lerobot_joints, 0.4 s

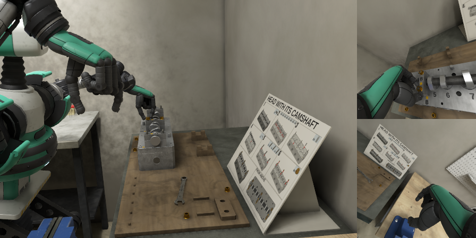R joints 111 87 -45 120 -81 108 -146, 347 -347 1216, 0 0 -100, 100 1 0, 30, tips 15 16 125, 15 78 126, 6 44 74, -10 40 66, -22 39 59. L joints 134 101 -108 139 62 -89 64, 401 370 1012, 4 1 -100, -88 -48 -4, 7, tips 16 -31 125, 15 -63 126, 6 -44 68, -10 -41 60, -22 -40 55. Torso joints 217. Base. Camera 461 -945 1341, 5 97 -26, 100 -6 -5
{"right_j1.pos": 110.9, "right_j2.pos": 86.6, "right_j3.pos": -45.0, "right_j4.pos": 119.8, "right_j5.pos": -81.0, "right_j6.pos": 107.9, "right_j7.pos": -146.4, "right_grip.pos": 32, "right_thumb_x.pos": 14.7, "right_thumb_y.pos": 15.5, "right_thumb_z.pos": 124.6, "right_index_x.pos": 15.0, "right_index_y.pos": 77.8, "right_index_z.pos": 125.7, "right_middle_x.pos": 6.2, "right_middle_y.pos": 43.7, "right_middle_z.pos": 73.9, "right_ring_x.pos": -9.8, "right_ring_y.pos": 40.2, "right_ring_z.pos": 65.8, "right_little_x.pos": -21.5, "right_little_y.pos": 39.2, "right_little_z.pos": 59.5, "left_j1.pos": 134.4, "left_j2.pos": 101.2, "left_j3.pos": -108.1, "left_j4.pos": 139.4, "left_j5.pos": 62.5, "left_j6.pos": -89.2, "left_j7.pos": 64.4, "left_grip.pos": 7, "left_thumb_x.pos": 15.5, "left_thumb_y.pos": -31.1, "left_thumb_z.pos": 124.5, "left_index_x.pos": 15.3, "left_index_y.pos": -62.9, "left_index_z.pos": 125.8, "left_middle_x.pos": 6.5, "left_middle_y.pos": -43.7, "left_middle_z.pos": 68.3, "left_ring_x.pos": -10.1, "left_ring_y.pos": -40.6, "left_ring_z.pos": 60.4, "left_little_x.pos": -22.2, "left_little_y.pos": -40.3, "left_little_z.pos": 54.7, "t1.pos": 216.9, "forward.pos": 0.0, "left.pos": 0.0, "turn_left.pos": 0.0}

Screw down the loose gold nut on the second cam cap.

{"right_j1.pos": 110.5, "right_j2.pos": 87.2, "right_j3.pos": -45.3, "right_j4.pos": 120.4, "right_j5.pos": -80.9, "right_j6.pos": 107.2, "right_j7.pos": -146.4, "right_grip.pos": 32, "right_thumb_x.pos": 14.7, "right_thumb_y.pos": 15.6, "right_thumb_z.pos": 124.6, "right_index_x.pos": 15.0, "right_index_y.pos": 77.8, "right_index_z.pos": 125.7, "right_middle_x.pos": 6.1, "right_middle_y.pos": 44.0, "right_middle_z.pos": 74.1, "right_ring_x.pos": -9.8, "right_ring_y.pos": 40.2, "right_ring_z.pos": 66.0, "right_little_x.pos": -21.4, "right_little_y.pos": 39.3, "right_little_z.pos": 59.5, "left_j1.pos": 130.5, "left_j2.pos": 79.9, "left_j3.pos": -110.1, "left_j4.pos": 131.7, "left_j5.pos": 65.7, "left_j6.pos": -114.9, "left_j7.pos": 114.6, "left_grip.pos": 7, "left_thumb_x.pos": 15.4, "left_thumb_y.pos": -31.3, "left_thumb_z.pos": 124.5, "left_index_x.pos": 15.2, "left_index_y.pos": -62.5, "left_index_z.pos": 125.7, "left_middle_x.pos": 6.5, "left_middle_y.pos": -43.7, "left_middle_z.pos": 70.3, "left_ring_x.pos": -10.2, "left_ring_y.pos": -39.6, "left_ring_z.pos": 63.4, "left_little_x.pos": -21.2, "left_little_y.pos": -40.4, "left_little_z.pos": 57.5, "t1.pos": 220.3, "forward.pos": 0.0, "left.pos": 0.0, "turn_left.pos": 0.0}
